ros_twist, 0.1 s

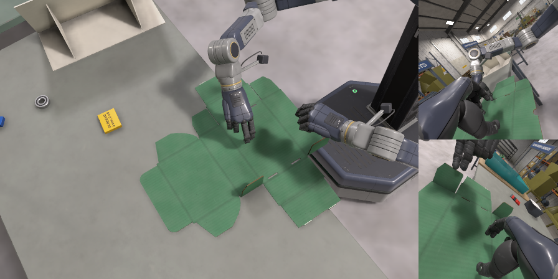R 618 -60 842, 5 9 -99, 31 95 10, 60, tips 13 12 125, 23 85 125, 7 89 126, -10 40 66, -21 39 60. L 495 62 917, 16 -49 -86, -29 81 -52, 28, tips 15 -17 125, 15 -76 126, 6 -44 74, -10 -40 66, -21 -39 59. Base. Camera 978 465 1989, -20 -42 -88, -83 56 -8

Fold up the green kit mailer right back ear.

right_twist: {linear: {x: 0.099, y: -0.187, z: 0.088}, angular: {x: 0.73, y: -0.40, z: -0.50}}
right_gripper: {position: 0.062}
right_thumb: {thumb_x: 0.000, thumb_y: 0.002, thumb_z: -0.010}
right_index: {index_x: 0.000, index_y: 0.000, index_z: 0.000}
right_middle: {middle_x: 0.000, middle_y: 0.000, middle_z: 0.000}
right_ring: {ring_x: 0.000, ring_y: 0.000, ring_z: 0.000}
right_little: {little_x: 0.000, little_y: 0.000, little_z: 0.000}
left_twist: {linear: {x: 0.027, y: -0.085, z: -0.095}, angular: {x: 0.29, y: 0.13, z: 0.30}}
left_gripper: {position: 0.018}
left_thumb: {thumb_x: 0.000, thumb_y: -0.037, thumb_z: 0.000}
left_index: {index_x: 0.000, index_y: 0.000, index_z: 0.000}
left_middle: {middle_x: 0.000, middle_y: 0.000, middle_z: 0.000}
left_ring: {ring_x: 0.000, ring_y: 0.000, ring_z: 0.000}
left_little: {little_x: 0.000, little_y: 0.000, little_z: 0.000}
cmd_vel: {linear: {x: 0.000, y: 0.000}, angular: {z: 0.00}}
